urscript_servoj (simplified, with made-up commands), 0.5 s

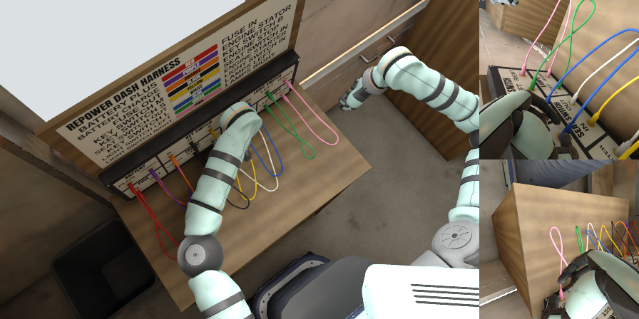R joints 45 74 -14 105 119 -105 -54, 521 -364 164, 57 -31 -76, -22 84 -50, 10, tips 14 23 90, 15 56 92, 6 36 62. L joints 98 17 -66 56 95 -78 -13, 636 -71 143, 41 33 -85, -13 94 30, 11, tips 16 -23 90, 14 -56 92, 6 -37 54. Torso joints 207. Base. Camera 302 155 1075, 25 -18 -95, -59 -81 0
right: servoj([0.7788, 1.2922, -0.2469, 1.8345, 2.0806, -1.8387, -0.9344])
right: rq_move(222)
right: set_thumb([0.014, 0.023, 0.090])
right: set_index([0.015, 0.056, 0.092])
right: set_middle([0.006, 0.036, 0.062])
left: servoj([1.7133, 0.3005, -1.1575, 0.9799, 1.6586, -1.3587, -0.2199])
left: rq_move(222)
left: set_thumb([0.016, -0.023, 0.090])
left: set_index([0.014, -0.056, 0.092])
left: set_middle([0.006, -0.037, 0.054])
set_torso([0.207])
set_base([0.000, 0.000, 0.0000])

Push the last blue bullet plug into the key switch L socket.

right: servoj([0.7763, 1.2907, -0.2461, 1.8326, 2.0785, -1.8375, -0.9374])
right: set_thumb([0.015, 0.023, 0.090])
left: servoj([1.6066, 0.6976, -1.1294, 1.4902, 1.7596, -1.4688, -0.2125])
left: rq_move(128)
left: set_thumb([0.013, -0.003, 0.098])
left: set_index([0.013, -0.075, 0.098])
left: set_middle([0.006, -0.037, 0.061])
set_base([0.000, 0.000, -0.0004])
